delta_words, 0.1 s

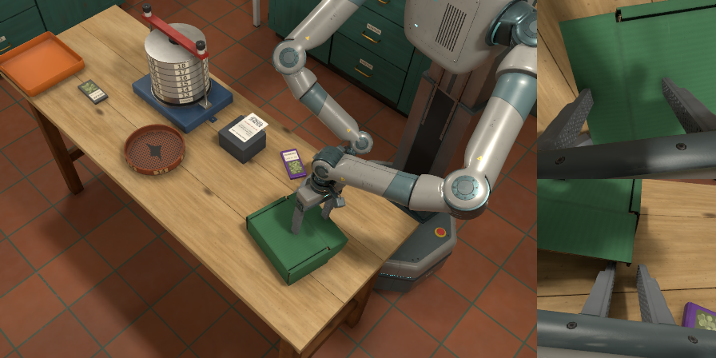R 130 1402 962, -71 52 -48, -57 -1 82, 30. L 154 1338 837, -10 99 -7, -83 -12 -55, 100. Base. Camera 1420, 2 80 59, 100 -2 0

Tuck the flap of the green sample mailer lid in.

R left 1 tipaway 0 open 5 L down 5 tipaway 0 B500500500
